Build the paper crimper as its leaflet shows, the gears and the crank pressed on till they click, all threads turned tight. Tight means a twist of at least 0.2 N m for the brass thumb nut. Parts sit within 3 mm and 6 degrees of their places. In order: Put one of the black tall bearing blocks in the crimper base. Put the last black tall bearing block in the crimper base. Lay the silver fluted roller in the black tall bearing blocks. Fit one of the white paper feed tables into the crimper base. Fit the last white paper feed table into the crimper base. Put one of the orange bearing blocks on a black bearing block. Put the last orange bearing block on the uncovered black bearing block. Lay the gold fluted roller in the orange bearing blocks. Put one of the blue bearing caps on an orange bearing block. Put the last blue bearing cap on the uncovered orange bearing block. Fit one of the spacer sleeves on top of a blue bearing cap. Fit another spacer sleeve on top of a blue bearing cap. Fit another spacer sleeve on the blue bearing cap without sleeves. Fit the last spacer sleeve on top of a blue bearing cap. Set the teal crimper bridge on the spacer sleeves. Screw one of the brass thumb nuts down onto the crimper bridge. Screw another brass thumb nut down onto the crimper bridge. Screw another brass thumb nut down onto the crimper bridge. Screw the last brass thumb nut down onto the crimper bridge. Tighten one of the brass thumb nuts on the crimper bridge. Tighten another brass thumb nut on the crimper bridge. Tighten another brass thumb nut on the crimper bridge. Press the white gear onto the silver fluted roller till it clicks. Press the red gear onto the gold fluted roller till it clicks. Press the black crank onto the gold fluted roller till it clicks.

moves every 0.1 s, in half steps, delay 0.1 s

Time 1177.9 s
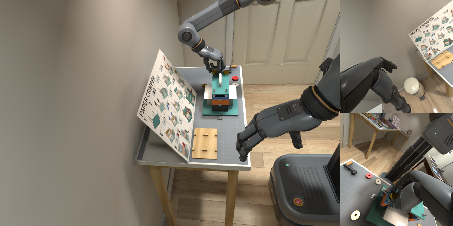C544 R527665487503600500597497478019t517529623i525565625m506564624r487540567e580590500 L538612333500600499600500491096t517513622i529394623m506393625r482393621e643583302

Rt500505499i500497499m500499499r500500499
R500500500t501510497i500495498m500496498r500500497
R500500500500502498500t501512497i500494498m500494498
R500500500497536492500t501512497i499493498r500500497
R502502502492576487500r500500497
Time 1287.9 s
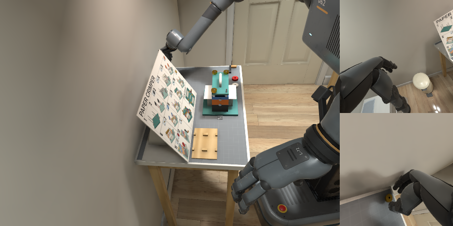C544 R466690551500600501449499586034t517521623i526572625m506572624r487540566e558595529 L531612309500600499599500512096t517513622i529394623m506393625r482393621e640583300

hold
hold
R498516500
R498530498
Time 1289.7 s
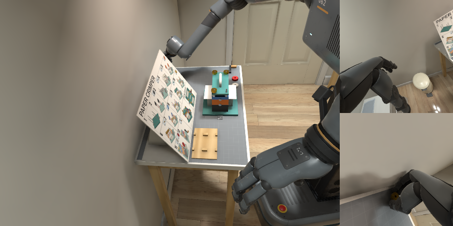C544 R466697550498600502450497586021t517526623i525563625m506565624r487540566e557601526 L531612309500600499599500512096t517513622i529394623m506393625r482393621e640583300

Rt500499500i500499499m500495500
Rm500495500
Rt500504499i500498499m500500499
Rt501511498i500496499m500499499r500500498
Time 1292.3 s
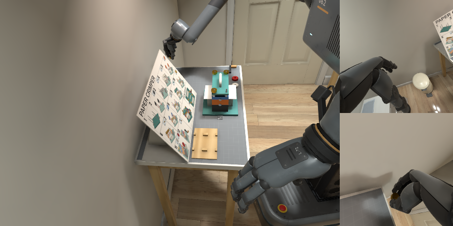C544 R478678555499600502452497588017t517528623i525561624m506562624r486542556e571584540 L529612311501600500600499510096t517513622i529394623m506393625r482393621e639583300

L507494507 B466501452
R513496509 B463501452
B466501458
B475500468
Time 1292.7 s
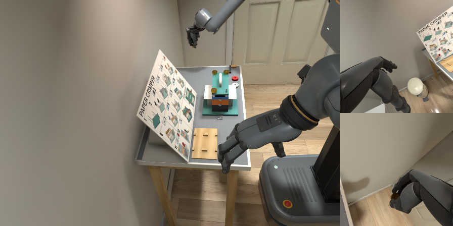C544 R518678581498600502467498594017t517528623i525561624m506562624r486542556e605584550 L528611332500600499600500493096t517513622i529394623m506393625r482393621e633582302

R491500493 B489500488
R485502492 L489508493
hold
R496502500500500498500
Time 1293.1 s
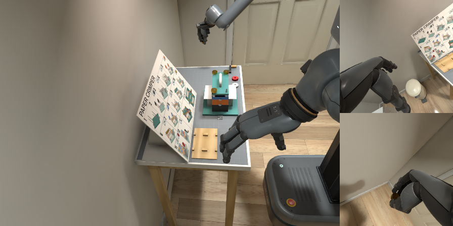C544 R521678582499600502468497595017t517528623i525561624m506562624r486542556e609584550 L528612332500600499600500492096t517513622i529394623m506393625r482393621e634583302

hold
hold
hold
R498502498
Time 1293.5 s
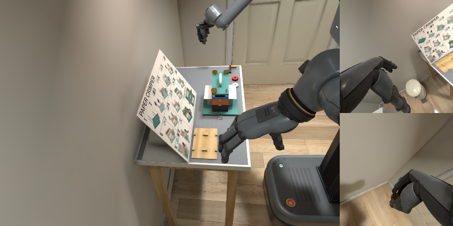C544 R523678583499600502468498595017t517528623i525561624m506562624r486542556e610584551 L529611334500600499600500491096t517513622i529394623m506393625r482393621e633583302

hold
hold
hold
Re506514503
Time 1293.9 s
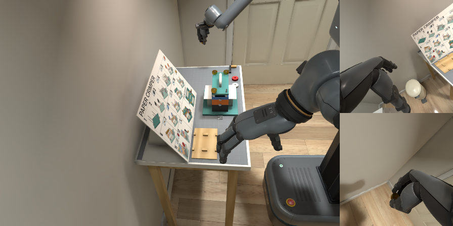C544 R523678583499600502469498595017t517528623i525561624m506562624r486542556e610584551 L528612333500600499600500491096t517513622i529394623m506393625r482393621e633583302

Re515528506
R500500500e519534506
Re519532504
Re516534502
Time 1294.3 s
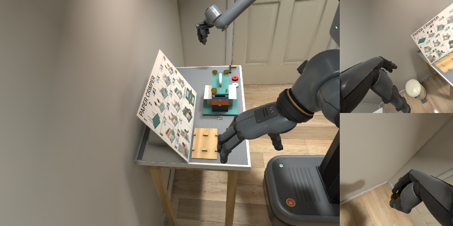C544 R523678583499600502469498595017t517528623i525561624m506562624r486542556e613589552 L528612334500600499600500491096t517513622i529394623m506393625r482393621e633583302

Re514538500
Re518538500
Re516540498
R498500498e515544494
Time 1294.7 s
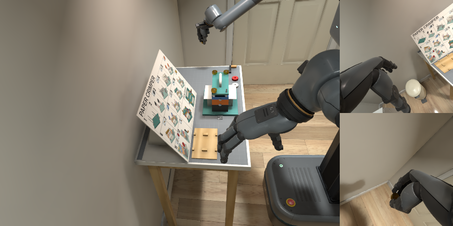C544 R523678583499600502469498595017t517528623i525561624m506562624r486542556e616596552 L528612333500600499600500491096t517513622i529394623m506393625r482393621e633583302

Re513542492
Re513544490
Re513550487
R500498500e512552483
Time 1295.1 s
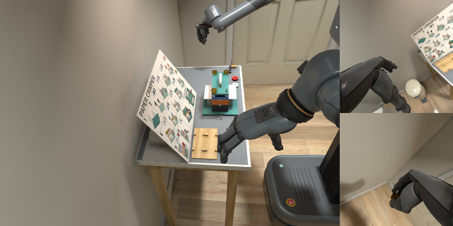C544 R523678583499600502469498595017t517528623i525561624m506562624r486542556e619606550 L528612333500600499600500491096t517513622i529394623m506393625r482393621e633583302

R500500500e508542483
hold
R500500500
hold
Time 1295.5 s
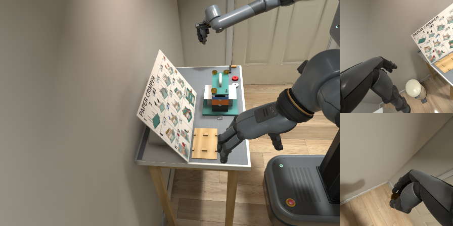C544 R523678583500600502469498595017t517528623i525561624m506562624r486542556e621614547 L528612333500600499600500491096t517513622i529394623m506393625r482393621e633583302

hold
R500478500500496502500
R500456498500490502500
R501450494500480500500
R503456488500468498500
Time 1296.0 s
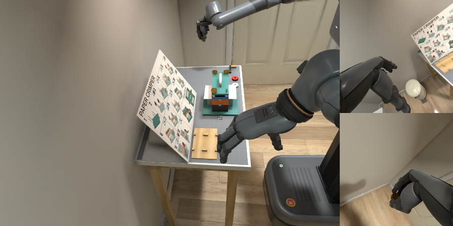C544 R523671582499600502461498592017t517528623i525561624m506562624r486542556e624611550 L528612333500600499600500491096t517513622i529394623m506393625r482393621e633583302

R504460481500462500500
R504462477500460500500
R503464472500460500500
R502466468500462500500
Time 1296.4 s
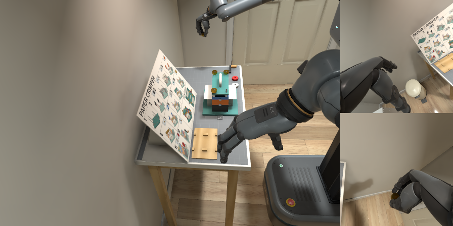C544 R523664578499600502439497579017t517528623i525561624m506562624r486542556e629606553 L528612334500600499600500491096t517513622i529394623m506393625r482393621e633583302

R504472465498462500500
R504472465498462500500e519462512
R504474465500462500500e517462510
R504476463500462500500e517466508
